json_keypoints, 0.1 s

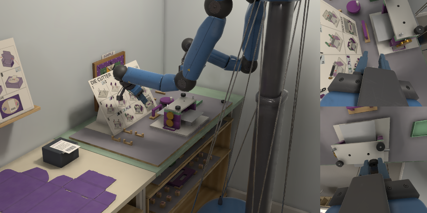R 349 -61 197, -4 9 -99, 8 -99 -10, 25. L 492 151 171, -13 -61 -78, -92 36 -13, 34. Base. Camera -625 1845 1001, 47 -79 -39, -86 -52 1
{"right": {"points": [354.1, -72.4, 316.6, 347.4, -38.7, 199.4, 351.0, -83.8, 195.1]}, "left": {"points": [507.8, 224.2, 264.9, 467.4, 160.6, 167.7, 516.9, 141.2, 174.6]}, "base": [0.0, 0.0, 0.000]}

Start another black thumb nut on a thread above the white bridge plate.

{"right": {"points": [377.8, -23.7, 315.8, 367.9, 8.9, 200.4, 363.0, -10.2, 197.1]}, "left": {"points": [518.4, 270.1, 254.4, 485.7, 192.3, 164.9, 538.8, 185.3, 167.6]}, "base": [0.0, 0.1, 0.000]}
